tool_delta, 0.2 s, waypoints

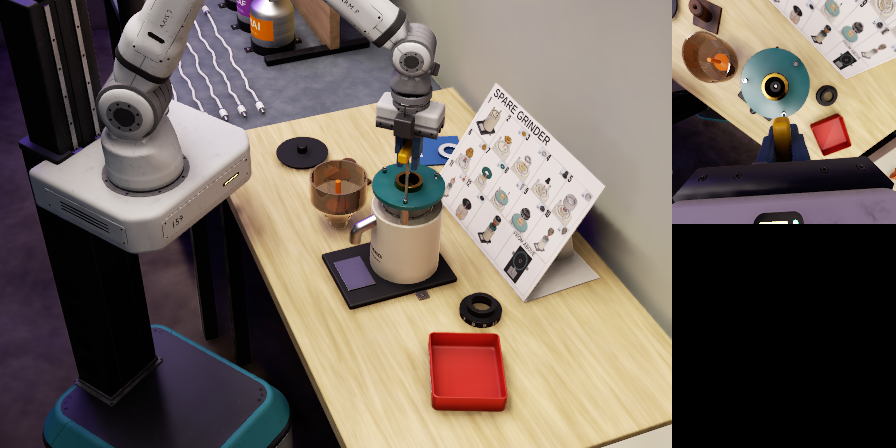R 130 1036 1404, 1 100 0, 93 -1 -37, 16. Base. Camera 1343, 0 64 76, 100 0 0

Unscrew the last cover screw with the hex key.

R501501500500500556484 B501500500
